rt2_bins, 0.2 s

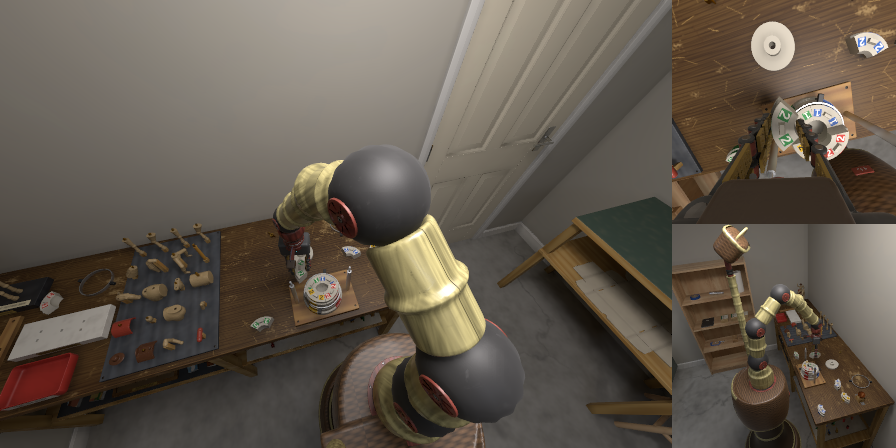R 474 205 990, 0 0 -100, -19 -98 0, 39. Base. Head -13 52. Camera 50 177 1766, 59 -15 -79, -23 -97 0

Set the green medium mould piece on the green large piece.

0 115 115 128 127 128 68 205 128 128 128 128 128
